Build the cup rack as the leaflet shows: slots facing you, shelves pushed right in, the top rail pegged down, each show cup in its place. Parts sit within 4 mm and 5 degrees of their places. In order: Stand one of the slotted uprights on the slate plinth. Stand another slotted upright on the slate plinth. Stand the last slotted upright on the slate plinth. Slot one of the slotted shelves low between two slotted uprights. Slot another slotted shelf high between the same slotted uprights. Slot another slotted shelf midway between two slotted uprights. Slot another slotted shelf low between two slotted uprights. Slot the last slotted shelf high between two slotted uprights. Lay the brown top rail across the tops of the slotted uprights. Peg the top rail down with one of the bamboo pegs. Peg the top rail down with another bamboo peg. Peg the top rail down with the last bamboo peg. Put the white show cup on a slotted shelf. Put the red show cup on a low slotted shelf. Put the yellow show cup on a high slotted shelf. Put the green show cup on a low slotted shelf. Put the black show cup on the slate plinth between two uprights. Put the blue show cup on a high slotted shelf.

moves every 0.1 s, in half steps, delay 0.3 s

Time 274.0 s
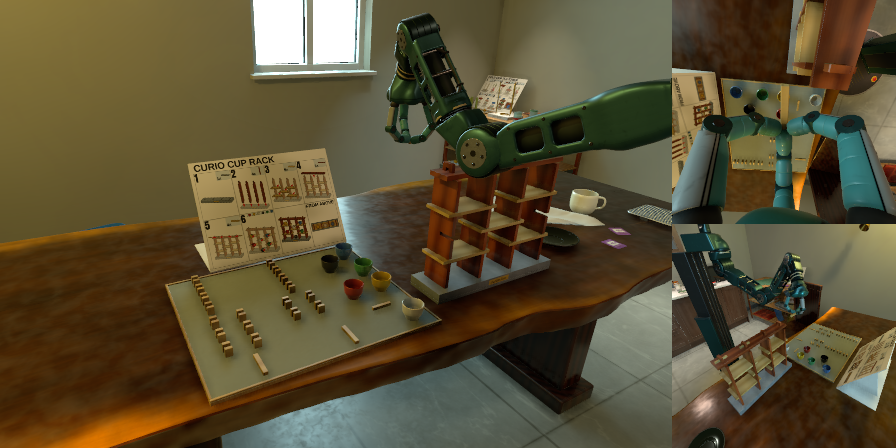C523 R549556505507600504504503400003t500488637i511507637m496502635e579545448

B483500490
hold
hold
hold
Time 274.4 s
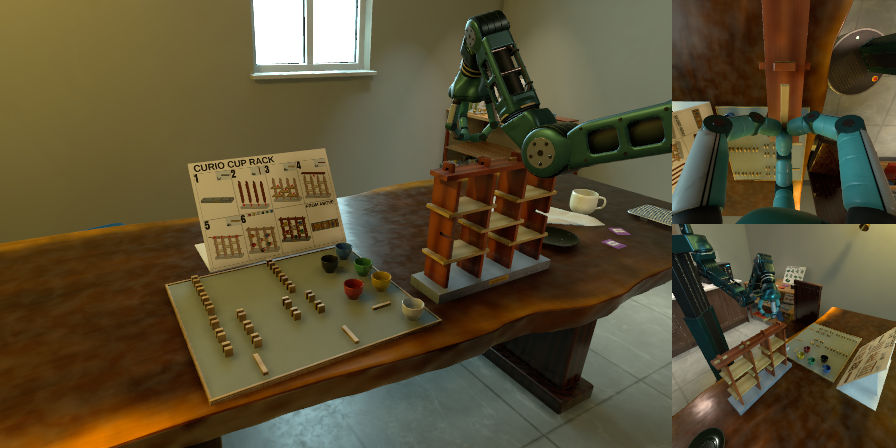C523 R577554504505600504497504400003t500488637i511507637m496502635e597545446

hold
hold
hold
hold
